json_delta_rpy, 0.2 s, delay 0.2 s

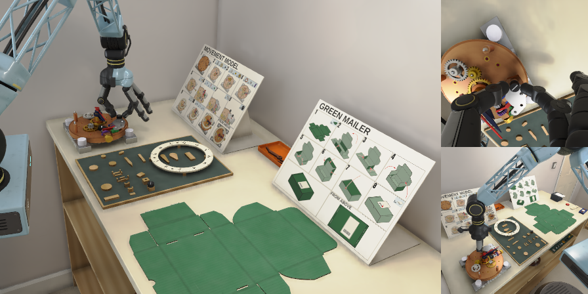R 458 569 86, 0 0 -100, 94 -34 0, 19, tips 0 -22 175, 30 105 171, 0 21 177, -30 102 174. Base. Camera 290 -1028 804, 29 83 -47, 95 -31 5

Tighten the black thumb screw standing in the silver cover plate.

{"arm": {"rotation": {"roll": 0.0, "pitch": 0.2, "yaw": 20.8}, "grip": 0.15, "index": {"index_x": 0.0, "index_y": 6.1, "index_z": -5.3}, "middle": {"middle_x": 0.0, "middle_y": 1.2, "middle_z": 0.6}, "ring": {"ring_x": 0.0, "ring_y": 3.6, "ring_z": -2.5}}}
